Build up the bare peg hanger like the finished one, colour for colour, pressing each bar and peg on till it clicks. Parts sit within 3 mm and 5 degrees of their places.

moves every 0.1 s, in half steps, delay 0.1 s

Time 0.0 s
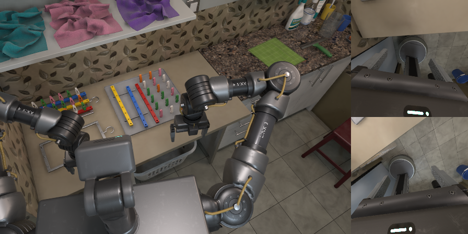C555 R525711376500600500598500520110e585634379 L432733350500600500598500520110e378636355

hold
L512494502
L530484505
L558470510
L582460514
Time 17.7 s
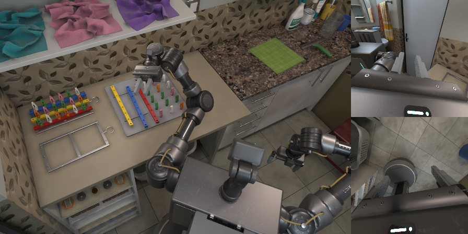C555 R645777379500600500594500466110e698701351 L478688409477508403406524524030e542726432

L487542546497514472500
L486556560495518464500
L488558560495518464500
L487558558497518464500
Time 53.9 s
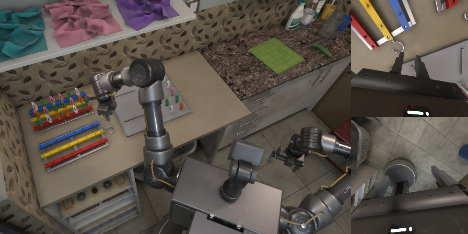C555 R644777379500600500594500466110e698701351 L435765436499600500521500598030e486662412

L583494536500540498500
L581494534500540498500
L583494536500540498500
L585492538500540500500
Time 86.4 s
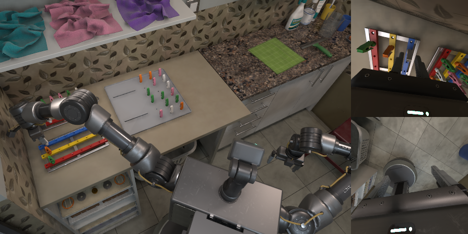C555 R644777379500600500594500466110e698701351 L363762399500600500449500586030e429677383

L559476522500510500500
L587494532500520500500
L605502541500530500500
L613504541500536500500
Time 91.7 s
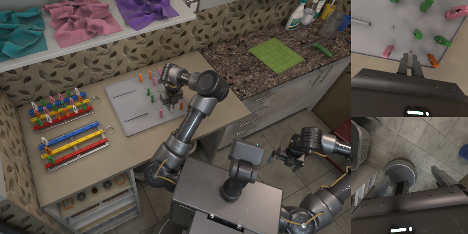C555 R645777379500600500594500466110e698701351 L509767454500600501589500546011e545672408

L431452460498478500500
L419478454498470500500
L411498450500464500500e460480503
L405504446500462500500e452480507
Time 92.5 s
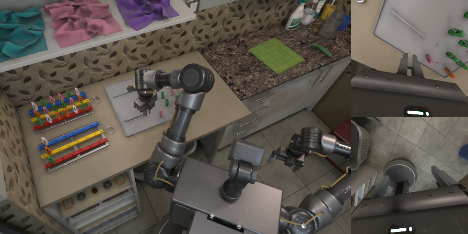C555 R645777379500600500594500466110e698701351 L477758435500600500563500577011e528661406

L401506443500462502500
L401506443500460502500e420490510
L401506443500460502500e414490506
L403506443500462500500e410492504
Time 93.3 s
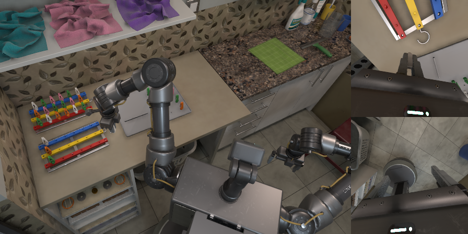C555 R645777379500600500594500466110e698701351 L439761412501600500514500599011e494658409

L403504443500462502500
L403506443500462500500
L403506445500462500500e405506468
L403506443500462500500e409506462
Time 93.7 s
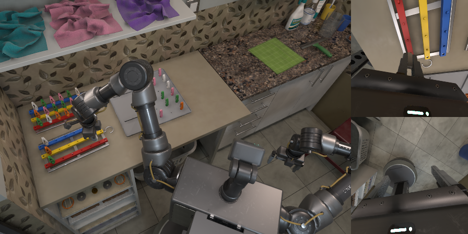C555 R645777379500600500594500466110e698701351 L421762402500600500491500600011e475659406

L403506443500462502500e413510458
L405506444500462502500e415518460
L409506450500464502500e423532478
L417508454498468500500e428544492
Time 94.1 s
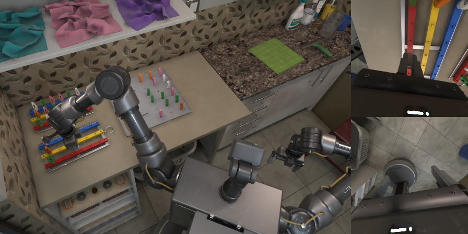C555 R645777379500600500594500466110e698701351 L400763389500600500462500592011e456661397

L439516464498480500500e444542499
L463522477
L484516490
hold
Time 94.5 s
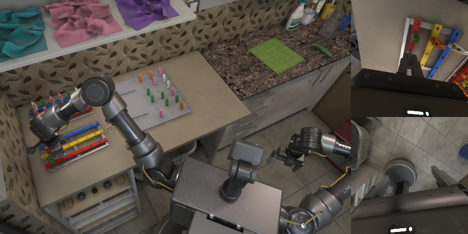C555 R644777379500600500594500466110e698701351 L387766381501600500448501585011e444669395

hold
hold
hold
L500504500
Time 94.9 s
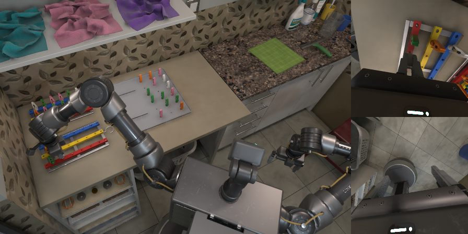C555 R645777379500600500594500466110e698701351 L386767381500600500448500585011e443669395

L500508502
L500518502
L500526500
L500532500
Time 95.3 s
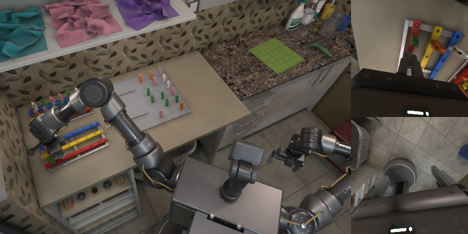C555 R645777379500600500594500466110e698701351 L386768381500600500448500585011e443670395

L502536500
L502530500500500498500
L502524500
L502510500
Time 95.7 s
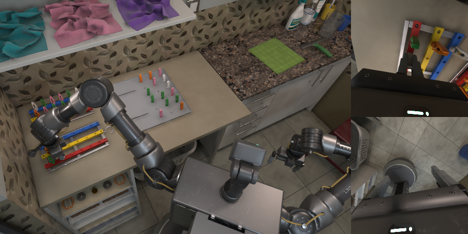C555 R645778379500600500594500466110e698701351 L386770381499600500448499586011e442672396

L502496500
L502494500
L502492500
hold
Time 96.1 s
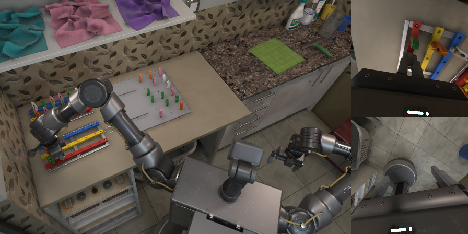C555 R644777379500600500594500466110e698701351 L386770381500600500448500586011e442671396

hold
hold
hold
hold
L502500500
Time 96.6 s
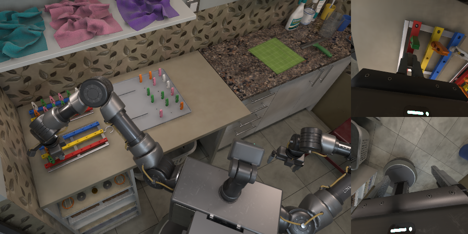C555 R644777379500600500594500466110e698701351 L386770381500600500448500586011e443671396

L502504500500500500519
hold
hold
L500500500
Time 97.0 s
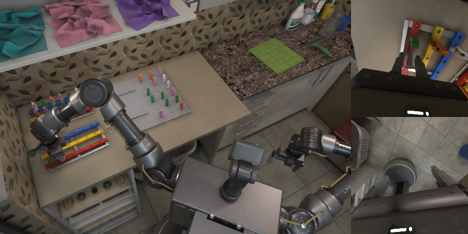C555 R645777379500600500594500466110e698701351 L386770381500600500448500586030e442671396

L500496500
L500470500
L500442500
L504426502
L514434506e532462483
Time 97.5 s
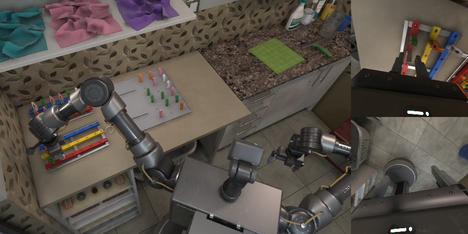C555 R644777379500600500594500466110e698701351 L386767381500600500448500586030e444669395

L537460521500508500500
L561484536500516500500
L579498548500528500500
L587502552500534500500
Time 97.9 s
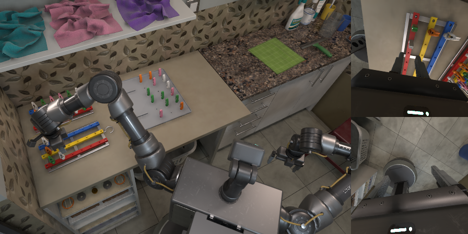C555 R644777379500600500594500466110e698701351 L393756385500600500453500588030e454663397

L591504552500540500500
L591506552500540498500
L589506552500540498500e583496536
L589504552500540498500
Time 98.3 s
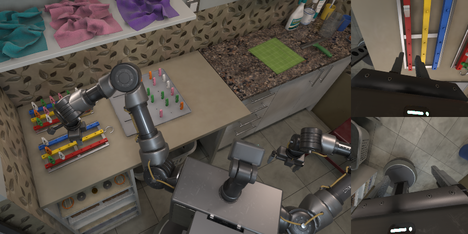C555 R645777379500600500594500466110e698701351 L410756396499600500477500597030e470663408

L589502552500540500500
L591504550500540500500
L591504552500540498500
L589504552500540498500
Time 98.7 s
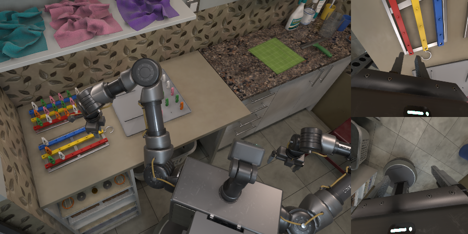C555 R645777379500600500594500466110e698701351 L428757406499600500505500600030e488663414

L587504552502540498500
L589504550502538500500e586506500
L589504550500538500500e586508496
L589504552500540500500e584510494
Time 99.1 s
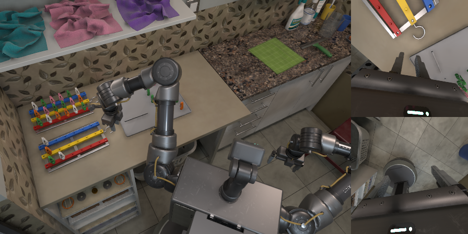C555 R645777379500600500594500466110e698701351 L446758417500600500532500595030e506665417

L589504552500540498500
L589504552500540498500
L589504552500540500500
L591504552500540500500
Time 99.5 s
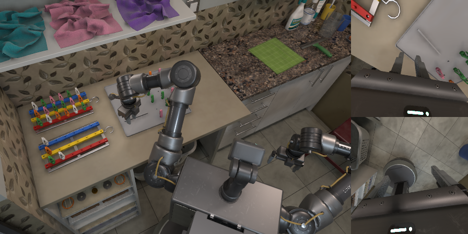C555 R645777379500600500594500466110e698701351 L464759428500600500557500582030e522668416

L591504552500540498500
L589506552500540498500
L587506552502540498500e551514481
L583506550502538500500e545512481
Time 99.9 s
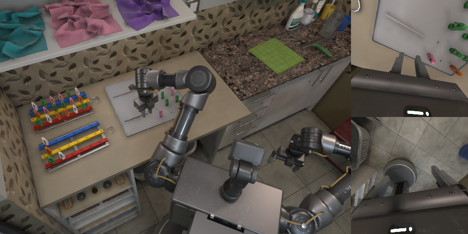C555 R645777379500600500594500466110e698701351 L482760439500600499578501563030e536672413

L571508540502528500500
L551512527500514500500
L528510517
hold
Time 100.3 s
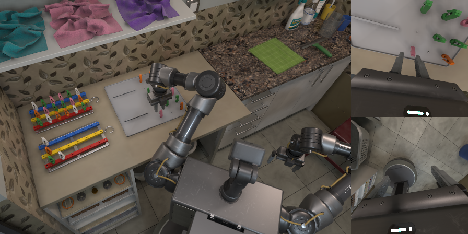C555 R645777379500600500594500466110e698701351 L495762447499600500588501547030e545675411

hold
hold
hold
hold
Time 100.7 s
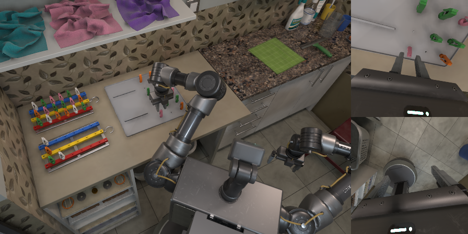C555 R645777379500600500594500466110e698701351 L498763448500600500589501546030e545676411

L498532500
L498562500
L500566500
L500546500
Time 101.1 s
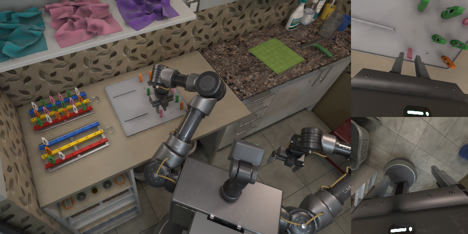C555 R645777379500600500594500466110e698701351 L497766448500600500589500546030e545679413

L500522498
L500508498
L500502500
hold
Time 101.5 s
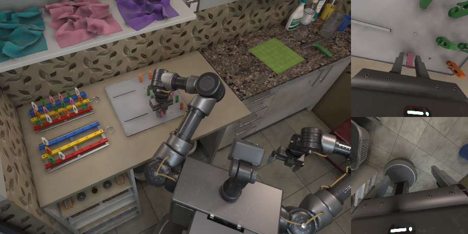C555 R645777379500600500594500466110e698701351 L498775448500600500589500546030e546683416

L500500500500502500470
hold
hold
hold
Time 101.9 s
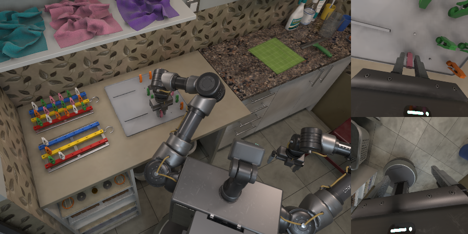C555 R645777379500600500594500466110e698701351 L498775448500600500589500545019e546684416

hold
hold
L500498500
L500490500
L496480498
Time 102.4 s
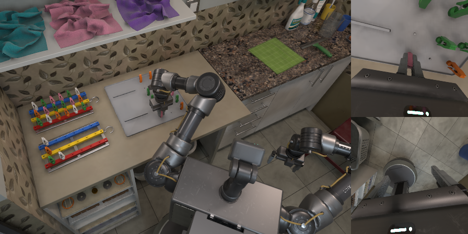C555 R645777379500600500594500466110e698701351 L498775448500600500589500545011e546683416

L484474494
L468472485500496498500
L443480473500486498500e460474507
L419488464500472500500e448476515
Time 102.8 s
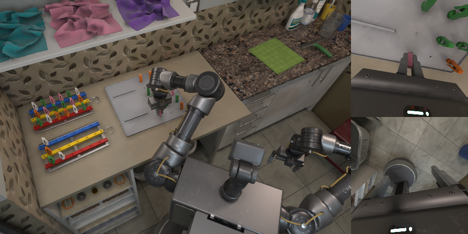C555 R645777379500600500594500466110e698701351 L495770447500600500589500546011e544680415

L407496458500464500500e439482520
L405496458500460502500e433484522
L405496456498460500500
L407496458498460502500
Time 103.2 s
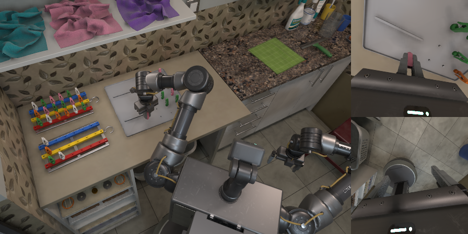C555 R645777379500600500594500466110e698701351 L478768439500600501576499565011e532676418

L407498458500460500500
L405496458500460502500
L405496456500460500500
L405494458500462500500
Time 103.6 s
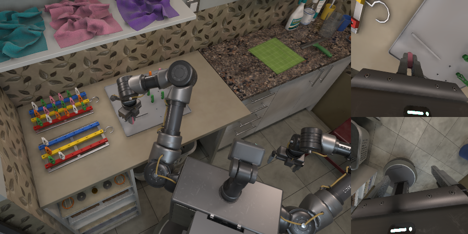C555 R645777379500600500594500466110e698701351 L459768430500600500555500583011e516673422

L405496458500462500500e408488500
L405496458500460502500e410488494
L407496458500460502500
L407496458500460502500
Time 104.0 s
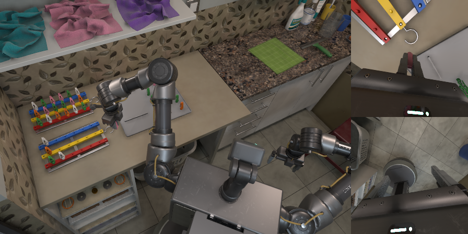C555 R645777379500600500594500466110e698701351 L440767421500600500531500595011e497671422

L407496458500462500500
L407496458500462500500
L407496458500460500500
L407496458500460502500
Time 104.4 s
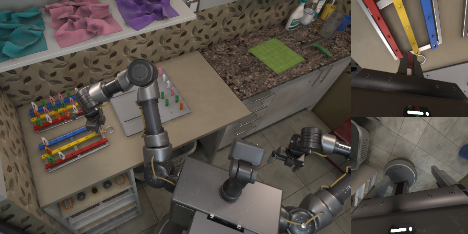C555 R645777379500600500594500466110e698701351 L421766412500600500504500600011e479670419

L407496456500460502500
L405494456498460500500e415498454
L405496458500460500500
L407496458500462500500
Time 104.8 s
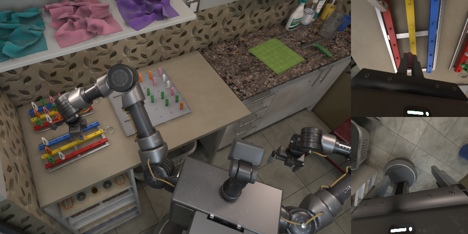C555 R645777379500600500594500466110e698701351 L403765404500600500476500597011e461671411

L409496458500462502500
L417498462500466502500
L437510472500478502500
L460518483
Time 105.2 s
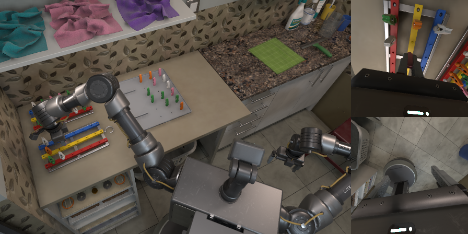C555 R644777379500600500594500466110e698701351 L386764396500600500454500589011e445672400

L482516492
hold
hold
hold
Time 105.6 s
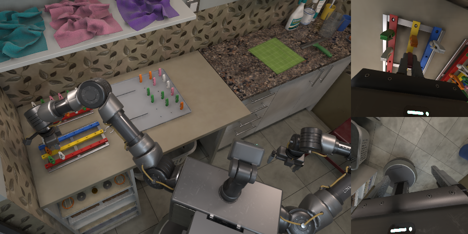C555 R644777379500600500594500466110e698701351 L379767393500600500448500585011e440675398

hold
L502502500
L502508500
L502518500
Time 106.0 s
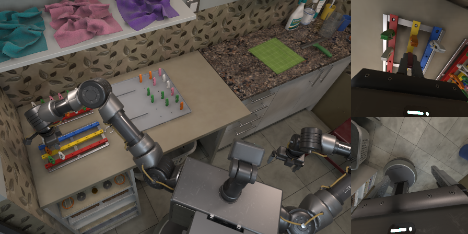C555 R645777379500600500594500466110e698701351 L379767392500600500448500586011e440675398

L500526500
L500532500
L500538500
L500536500
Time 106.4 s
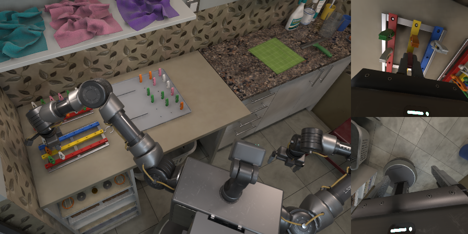C555 R645777379500600500594500466110e698701351 L379770393499600500448499586011e440676399

L500528500
L500512500
L500498500
L500494500
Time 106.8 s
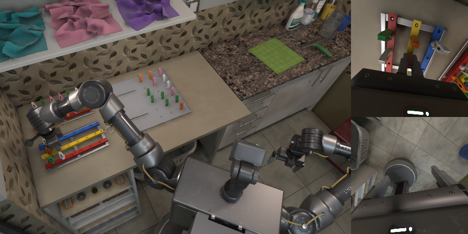C555 R645778379500600500594500466110e698701351 L379770393499600500448499586011e440677399

hold
hold
hold
hold
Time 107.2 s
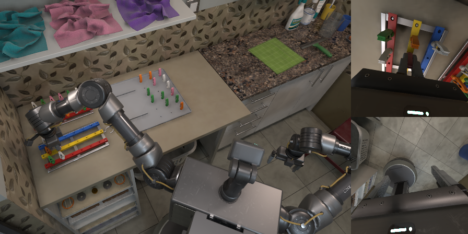C555 R644777379500600500594500466110e698701351 L379770393500600500448500586011e440676399

hold
L500498498
L502500500500500500519
Le498496494
L502500500
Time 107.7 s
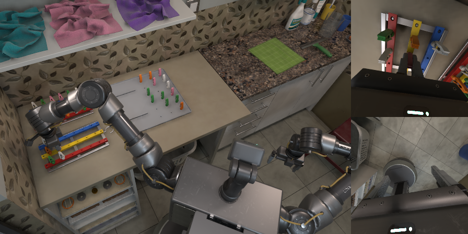C555 R644777379500600500594500466110e698701351 L379770393500600500448500586011e440677399

hold
hold
hold
L500494500
L500468498
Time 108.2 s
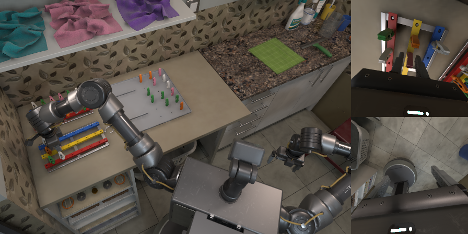C555 R645777379500600500594500466110e698701351 L379770393500600500448500586030e440676398

L500440500
L504428504
L514436510
L533460529500508500500
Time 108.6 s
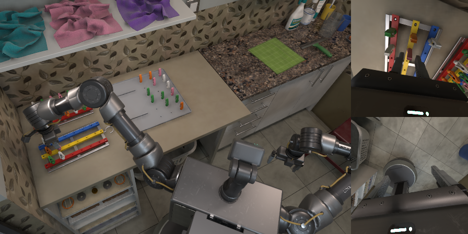C555 R645777379500600500594500466110e698701351 L380761393500600500448500586030e442671396

L555484549500516500500
L570500566500528500500
L578504572500536500500e569494550
L580504574500540498500
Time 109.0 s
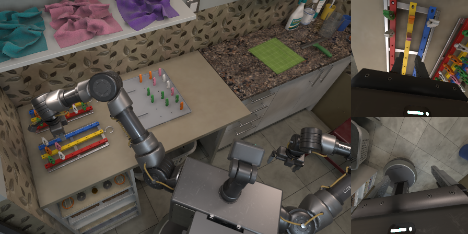C555 R644777379500600500594500466110e698701351 L387756400500600500454500589030e452668402

L580504572500540498500
L580504572500540500500
L580504572500540500500
L580504574500540500500
